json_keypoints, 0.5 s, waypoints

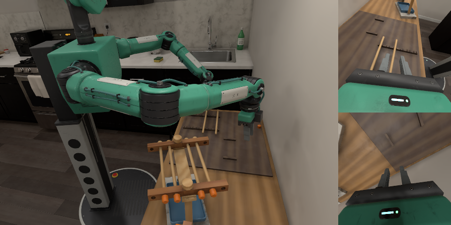R 717 -303 990, 9 -3 -100, 61 79 3, 30. L 608 72 919, -17 -83 -53, -98 20 0, 30. Base. Camera 427 -956 1504, -3 86 -51, 100 -2 -8
{"right": {"points": [706.7, -299.0, 1109.6, 701.8, -322.8, 989.4, 732.2, -283.3, 990.7]}, "left": {"points": [628.0, 171.9, 981.7, 583.4, 76.8, 918.6, 632.1, 66.9, 918.7]}, "base": [0.0, 0.0, 0.000]}

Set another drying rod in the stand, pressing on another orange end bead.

{"right": {"points": [746.0, -172.7, 1060.4, 783.1, -209.3, 949.5, 800.3, -162.5, 951.0]}, "left": {"points": [660.4, 260.2, 952.6, 610.5, 168.1, 889.0, 658.5, 155.5, 889.0]}, "base": [-0.2, 0.0, 0.000]}
